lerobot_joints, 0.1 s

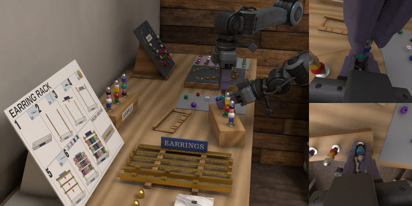R joints -6 9 -51 107 8 -96 32, 257 3 142, 0 0 -100, 21 -98 0, 24. L joints -41 -6 -24 90 8 8 -17, 258 3 74, 83 -26 -50, -30 -95 0, 26. Torso joints 700. Base. Camera 364 1515 655, 8 -93 -36, -100 -9 1
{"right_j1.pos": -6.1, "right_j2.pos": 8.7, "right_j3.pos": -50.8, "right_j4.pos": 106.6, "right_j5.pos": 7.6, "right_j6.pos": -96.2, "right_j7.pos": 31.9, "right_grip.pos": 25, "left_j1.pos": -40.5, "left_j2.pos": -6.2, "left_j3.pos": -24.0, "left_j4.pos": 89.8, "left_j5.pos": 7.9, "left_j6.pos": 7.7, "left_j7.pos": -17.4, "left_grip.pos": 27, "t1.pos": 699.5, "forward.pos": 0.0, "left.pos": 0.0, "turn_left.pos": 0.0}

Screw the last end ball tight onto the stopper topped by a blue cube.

{"right_j1.pos": -7.6, "right_j2.pos": 7.5, "right_j3.pos": -47.0, "right_j4.pos": 106.6, "right_j5.pos": -4.1, "right_j6.pos": -96.2, "right_j7.pos": 11.6, "right_grip.pos": 25, "left_j1.pos": -40.5, "left_j2.pos": -6.2, "left_j3.pos": -24.1, "left_j4.pos": 89.8, "left_j5.pos": 7.9, "left_j6.pos": 7.7, "left_j7.pos": -17.4, "left_grip.pos": 0, "t1.pos": 699.5, "forward.pos": 0.0, "left.pos": 0.0, "turn_left.pos": 0.0}
